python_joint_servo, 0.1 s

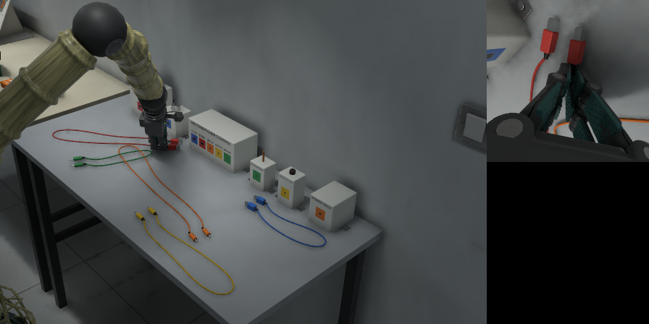R joints 135 17 29 109 -43 -23 90, 750 -40 23, 22 31 -93, -67 -64 -37, 6. Torso joints 479. Base. Camera -80 -1534 1005, 53 67 -53, 79 -61 2
arm.servo_j([2.362, 0.304, 0.502, 1.906, -0.745, -0.403, 1.566])
arm.gripper.move(0.006)
torso.move(0.479)
base.move(0.000, 0.000, 0.000)

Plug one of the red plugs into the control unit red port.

arm.servo_j([2.367, 0.306, 0.507, 1.904, -0.740, -0.412, 1.563])
arm.gripper.move(0.007)
